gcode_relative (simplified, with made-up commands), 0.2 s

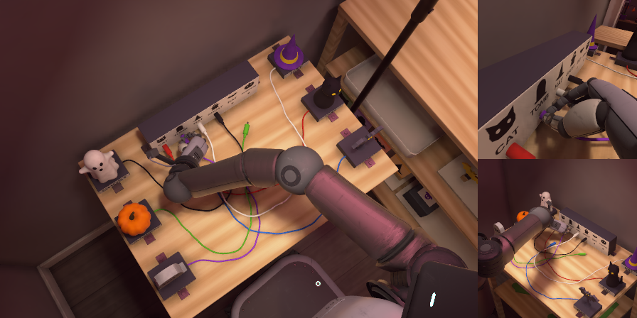R 629 -34 38, 65 1 -76, 2 -100 0, 0, tips 16 36 103, 16 48 105, 6 38 54, -8 35 48. Base. Camera 270 95 1064, 21 -19 -96, -63 -77 1

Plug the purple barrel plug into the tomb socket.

G91 G1 X0.4 Y0.1 Z-0.3 A0.0 B0.0 C0.0 S6.7
M100 (thumb) -1.5 -18.0 4.9
M100 (index) -2.6 16.4 5.2
M100 (middle) 0.0 -1.7 5.5
M100 (ring) 0.0 -1.2 5.3
